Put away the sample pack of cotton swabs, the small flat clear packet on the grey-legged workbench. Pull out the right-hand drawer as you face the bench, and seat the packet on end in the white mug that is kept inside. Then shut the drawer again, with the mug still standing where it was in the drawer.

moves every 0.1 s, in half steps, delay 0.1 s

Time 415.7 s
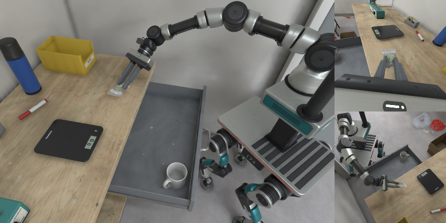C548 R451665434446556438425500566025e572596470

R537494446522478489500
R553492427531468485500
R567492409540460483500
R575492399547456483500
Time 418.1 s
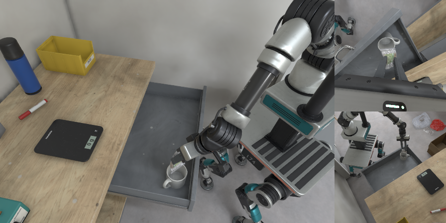C548 R513680349461589522419478446025e588556376

R502504499500500500500
R500500500
hold
hold
hold
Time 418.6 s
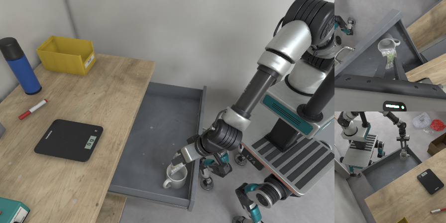C548 R513681349461589522419478446025e588556376

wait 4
R498506501501500502500
R498512504504500505500
R498524504505502506500
R498534507505502506500
R498546504504502505500e494534478
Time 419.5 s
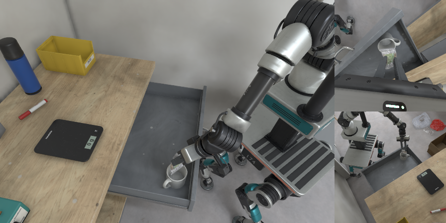C548 R513682349460588524419478446025e588558374

R498554504e490538480
R498558501e487542479
R500562500501500502500e487544479
R500564500
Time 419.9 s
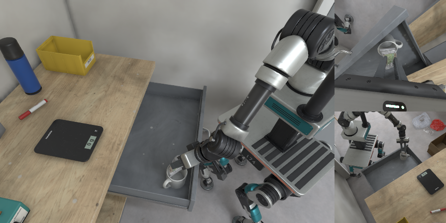C548 R513691350458587526419477446025e587565370

R500564500
R500552500
R500538500
hold
